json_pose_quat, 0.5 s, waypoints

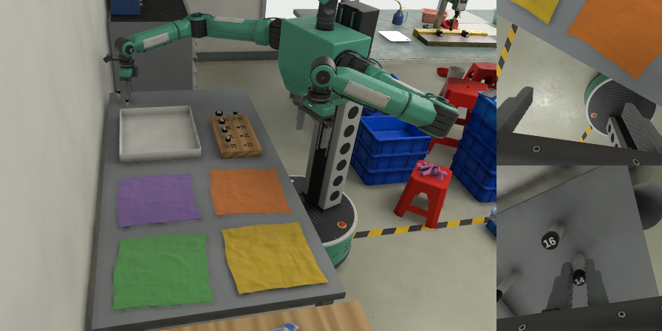R 697 -520 49, -1 -1 -100, -53 -85 1, 15. L 439 427 257, 0 -1 -100, -1 -100 1, 110. Base. Camera 1269 1282 938, -47 -67 -57, -84 54 6
{"right": {"position": [0.697, -0.520, 0.049], "rotation": [0.004, 0.961, -0.276, -0.002], "gripper": 0.015}, "left": {"position": [0.439, 0.427, 0.257], "rotation": [0.004, 1.000, -0.005, 0.002], "gripper": 0.110}, "base": [0.000, 0.000, 0.000]}

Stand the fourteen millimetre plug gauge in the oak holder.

{"right": {"position": [0.697, -0.519, 0.054], "rotation": [0.005, 0.961, -0.276, -0.004], "gripper": 0.009}}
